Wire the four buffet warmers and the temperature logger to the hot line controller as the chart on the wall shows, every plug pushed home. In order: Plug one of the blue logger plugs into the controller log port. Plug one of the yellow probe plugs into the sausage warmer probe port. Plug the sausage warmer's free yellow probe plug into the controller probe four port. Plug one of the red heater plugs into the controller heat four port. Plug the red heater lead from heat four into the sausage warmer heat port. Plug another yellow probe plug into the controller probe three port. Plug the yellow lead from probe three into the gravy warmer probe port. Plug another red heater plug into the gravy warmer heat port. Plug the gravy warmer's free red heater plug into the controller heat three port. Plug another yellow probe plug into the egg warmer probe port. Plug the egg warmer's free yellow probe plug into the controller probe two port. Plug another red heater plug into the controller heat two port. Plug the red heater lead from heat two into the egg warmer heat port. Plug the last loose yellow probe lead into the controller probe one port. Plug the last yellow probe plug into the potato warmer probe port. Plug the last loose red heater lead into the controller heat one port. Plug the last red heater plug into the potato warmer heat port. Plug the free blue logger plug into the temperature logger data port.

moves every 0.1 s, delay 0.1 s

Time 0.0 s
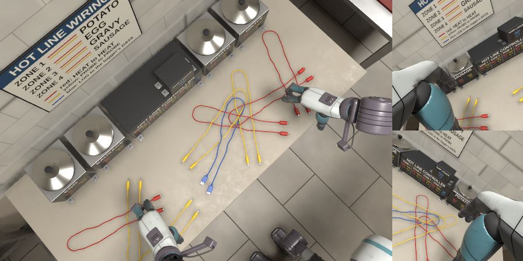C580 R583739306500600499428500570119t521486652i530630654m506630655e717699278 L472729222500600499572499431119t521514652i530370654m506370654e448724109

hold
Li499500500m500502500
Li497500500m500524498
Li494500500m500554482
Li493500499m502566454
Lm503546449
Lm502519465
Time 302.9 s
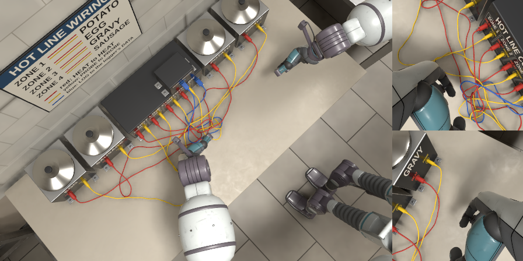C580 R572776352433562459539576552029t524524634i525592635m509554593e705717397 L502776287546562564554423535029t524476633i524408635m509446593e525691156

hold
hold
hold
hold
hold
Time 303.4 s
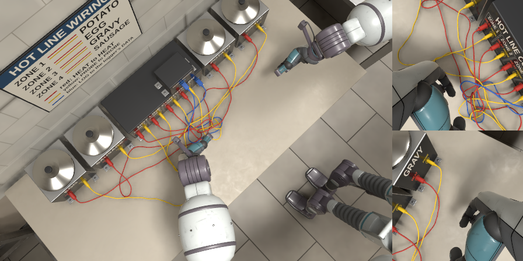C580 R572776352433562459539576552029t524524634i525592635m509554593e705717397 L502776287546562564554423535029t524476633i524408635m509446593e525691156

done
